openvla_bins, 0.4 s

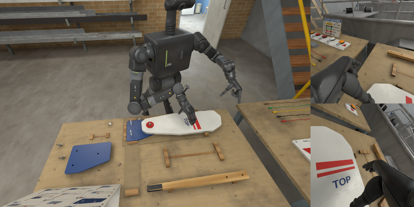R 215 95 967, -7 77 64, 74 47 -48, 96, tips 15 -12 123, 21 106 124, 4 106 125, -12 107 121, -28 104 102. L 509 -34 953, -35 90 25, -79 -43 43, 72, tips 15 13 123, 15 -106 124, 6 -43 74, -10 -40 66, -22 -39 60. Base. Camera 863, 0 -71 -70

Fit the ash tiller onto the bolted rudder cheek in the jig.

129 138 119 130 135 131 243 128 138 130 128 123 129 128 123 128 128 124 128 127 125 129 128 128 128 128 128 128 191 128 128 128 128 128 128 128 128 128 128 128 128 128 128 128 128 128 128
